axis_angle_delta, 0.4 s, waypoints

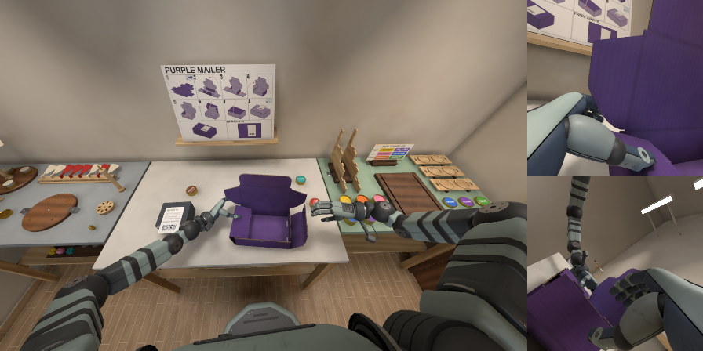R 416 -244 150, 21 66 -72, 12 72 69, 49, tips 13 8 104, 18 70 105, 4 71 105, -10 71 102. L 530 53 80, 4 -92 -39, -95 8 -29, 71, tips 25 -1 104, 17 -79 106, 3 -90 105, -11 -90 102. Base. Camera 131 -11 726, 66 -7 -75, -11 -99 0

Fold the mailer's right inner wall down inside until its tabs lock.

right position: 0.3 0.6 -5.7; rotation: 0.77 -0.26 0.57 1.2; gripper: 5.0; thumb: 0.0 0.0 0.0; index: 0.0 0.1 0.0; middle: 0.0 0.0 0.0; ring: 0.0 0.0 0.0
left position: -0.3 0.1 -0.8; rotation: 0.75 -0.65 -0.12 0.9; gripper: 7.8; thumb: -1.4 0.7 -0.2; index: 0.0 0.1 0.1; middle: 0.0 0.0 0.0; ring: 0.0 0.1 0.0
